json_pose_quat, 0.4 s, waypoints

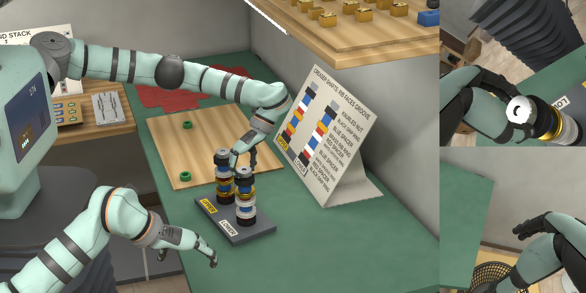R 441 -222 1056, 0 35 -94, 100 0 0, 81, tips 13 -10 103, 18 89 104, 3 90 105. L 511 210 984, 0 -1 -100, 74 67 0, 33, tips 12 -14 104, 20 -60 106, 5 -60 105. Base. Camera 642 -1045 1765, -13 86 -49, 99 12 -6
{"right": {"position": [0.441, -0.222, 1.056], "rotation": [0.124, -0.698, -0.694, -0.124], "gripper": 0.081, "thumb": [0.013, -0.010, 0.103], "index": [0.018, 0.089, 0.104], "middle": [0.003, 0.090, 0.105]}, "left": {"position": [0.511, 0.210, 0.984], "rotation": [0.001, 0.407, 0.914, -0.003], "gripper": 0.033, "thumb": [0.012, -0.014, 0.104], "index": [0.020, -0.060, 0.106], "middle": [0.005, -0.060, 0.105]}, "base": [0.000, 0.000, 0.000]}

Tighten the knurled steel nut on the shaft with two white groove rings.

{"right": {"position": [0.440, -0.222, 1.057]}, "left": {"position": [0.511, 0.211, 0.984], "rotation": [-0.002, 0.500, 0.866, 0.001], "gripper": 0.019, "thumb": [0.013, -0.021, 0.103], "index": [0.019, -0.052, 0.104], "middle": [0.005, -0.056, 0.104]}}
